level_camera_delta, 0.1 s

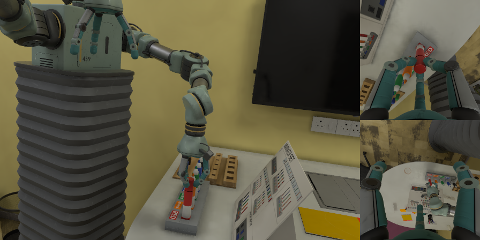R -192 17 793, 0 100 0, 52 0 85, 142, tips 0 -82 147, 71 41 147, -71 41 147. L 64 381 887, 0 100 0, -58 0 -81, 18, tips 0 17 145, 14 -8 145, -16 -9 145. Base. Camera 534, 2 21 98, 100 -9 0

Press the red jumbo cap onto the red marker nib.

R500500500 L500511501500500500485t500475486i470517477m530518478 B500500500
